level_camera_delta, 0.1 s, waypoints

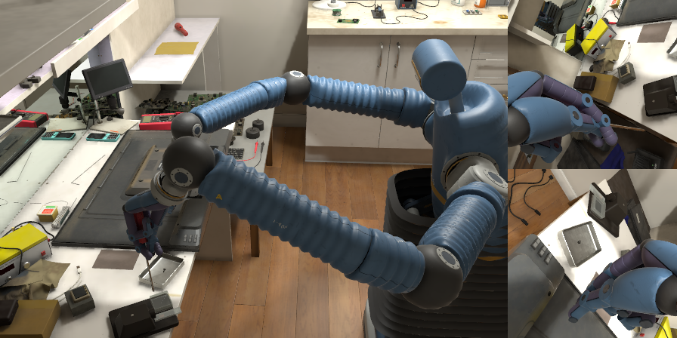R -261 849 1198, -28 95 11, -12 8 -99, 0, tips 17 34 144, 16 52 142, 6 35 78, -9 32 66. L -209 635 752, -7 99 -15, 85 -2 -52, 0, tips 17 -52 142, 24 -36 140, 6 -46 143, -9 -36 58. Camera 952, -1 52 85, 100 3 0

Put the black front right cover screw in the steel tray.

R500500450500500504500t498503500i500496498m500500497r500500500 L500500500500500501500t503477492i494509495m499522488r500500501
